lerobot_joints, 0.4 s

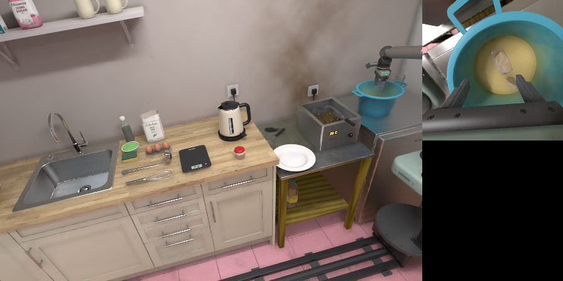R joints -7 14 -3 90 1 76 -64, 523 39 1053, 0 0 -100, 93 -37 0, 84. Torso joints 416. Base. Camera -813 1353 1876, 81 -10 -57, -21 -97 -13
{"j1.pos": -6.9, "j2.pos": 13.8, "j3.pos": -2.9, "j4.pos": 90.2, "j5.pos": 0.8, "j6.pos": 76.2, "j7.pos": -64.3, "grip.pos": 76, "t1.pos": 416.4, "forward.pos": 0.0, "left.pos": 0.0, "turn_left.pos": 0.0}

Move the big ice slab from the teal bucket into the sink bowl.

{"j1.pos": -3.9, "j2.pos": 17.1, "j3.pos": -0.8, "j4.pos": 92.4, "j5.pos": 0.5, "j6.pos": 70.4, "j7.pos": -81.9, "grip.pos": 76, "t1.pos": 416.4, "forward.pos": 0.0, "left.pos": 0.0, "turn_left.pos": 0.0}
